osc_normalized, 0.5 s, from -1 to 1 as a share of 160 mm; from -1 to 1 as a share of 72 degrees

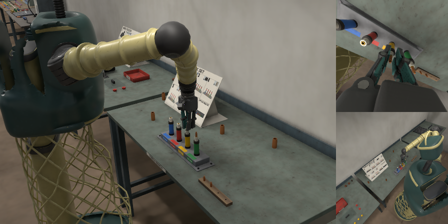R 572 -175 156, 0 0 -100, 54 -84 0, 15. Base. Camera 253 -1682 957, 13 89 -43, 98 -17 -5

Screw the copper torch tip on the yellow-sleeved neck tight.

[-0.004, 0.004, 0.003, 0.000, 0.000, 0.076, 1.00, 0.000, 0.000, 0.000]
